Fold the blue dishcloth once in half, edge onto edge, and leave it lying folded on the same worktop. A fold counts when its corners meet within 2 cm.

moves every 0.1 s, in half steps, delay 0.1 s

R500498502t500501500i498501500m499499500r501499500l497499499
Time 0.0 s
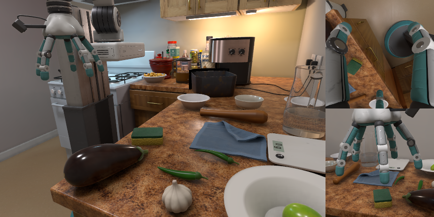C518 R432516394500600500529500596158t500410647i585472647m553573647r447573647l415472647e433386470

Rt500504500i494502501m496495501r504495501l486496492
Rt500527507i482506505m489485505r511485505l485495492
Rt500530507i482506505m489485505r511485505l486495491
R500500500t500527505i482506504m489484504r511484504l487496491
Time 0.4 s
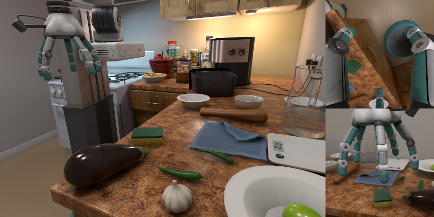C518 R432516394500600500529500596130t500432653i571477651m544561650r456561650l401468639e433386470

Rt500515500i482506502m489484502r511484502l489497491
Rt500509499i482506501m489484501r511484501l491497492
Rt500507498i482506500m489486500r511486500
Rt500508498i482506499m491488500r509488500
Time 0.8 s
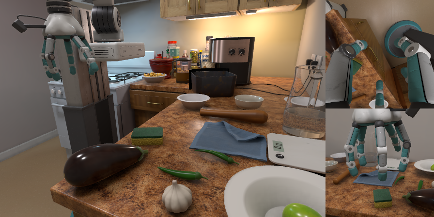C518 R432516393500600500529500596089t500449652i550484653m531543653r469543653l389464630e433386470

Rt500509497i482506497m492489500r508489500
Rt500510496i482506496m492489499r508489499
Rt500509496i483506495m492489499r508489499
Ri483505494m492489498r508489498
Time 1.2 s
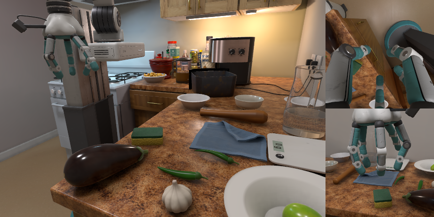C518 R432516393500600500529500596060t500461648i529491649m522530652r478530652l389464630e433386470

Ri484505493m493490498r507490498
Ri484505492m493490498r507490498
Ri485505491m493490498r507490498
R502498502i486505490m493490497r507490497
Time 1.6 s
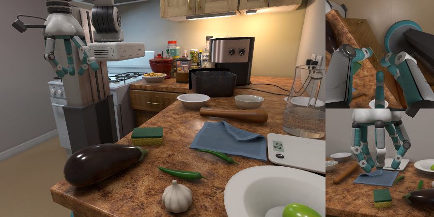C518 R432516393500600500529500596039t500463647i510497640m513518650r487518650l389464630e433386470

Ri486504490m494492497r506492497
Ri487504489
R500498502i488504488
Ri489504487
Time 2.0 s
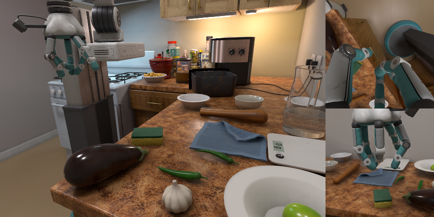C518 R432516394500600500529500596026t500463647i494502627m508511647r492511647l389464630e433386470

R504500502i490503487
R522502500500506500500i491503487
R546504497502512498500i492503486
R572506497502518498500i494502488
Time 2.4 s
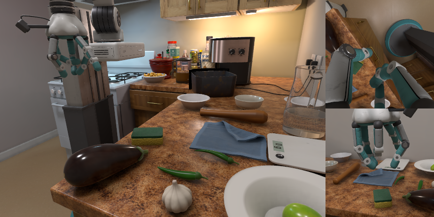C518 R437517393501600501533499594026t500463647i483506611m508511647r492511647l389464630e435386469

R590508497502524496500i496501490
R603510495502526496500i498500492
R605512494504528496500i500500494
R605514496504528494500i500500494
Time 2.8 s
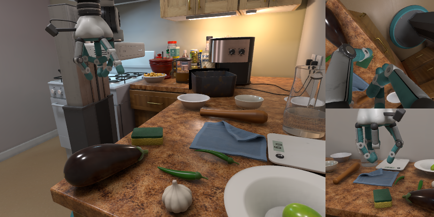C518 R459519392503600503551496586026t500463647i479507600m508511647r492511647l389464630e441389465

R605516496502528494500i501500495
R605518496502528494500i501500495
R603518495502528494500
R603520495500528494500
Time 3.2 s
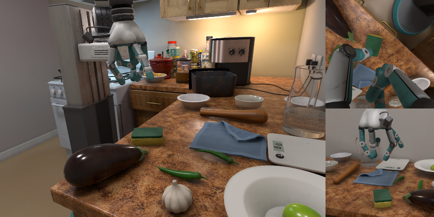C518 R482523391507600504568492573026t500463647i480507594m508511647r492511647l389464630e450393459

R603520495500528494500
R603522495502528494500
R601526495502528494500
R599528495501528492500
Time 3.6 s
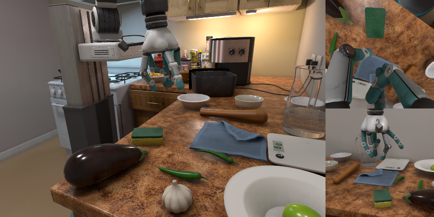C518 R506529390511599504582489556026t500463647i480507593m508511647r492511647l389464630e461399454

R598530497499528492500
R596534497500528494500
R596536497500528494500
R595540495498528494500
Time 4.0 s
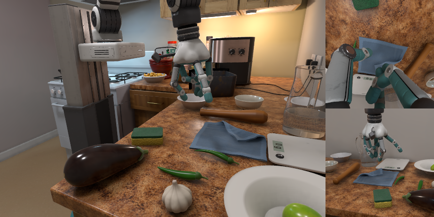C518 R528537389515599501592485537026t500463647i480507593m508511647r492511647l389464630e472408449

R590546497498526494500
R586552496498526494500
R580556498498528494500
R566554499498524494500
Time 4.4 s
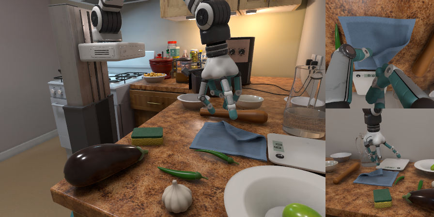C518 R548549387518598497597482517026t500463647i480507593m508511647r492511647l389464630e484420446

R548550497498518494500
R530540498498514496500
R516528501498510496500
R506512502
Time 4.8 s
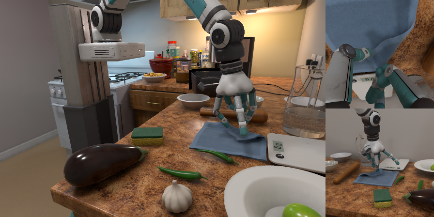C518 R557558387521598494598480506026t500463647i480507593m508511647r492511647l389464630e490429444

R500502502
R498498502500500500500
R498498500
hold
R498500502
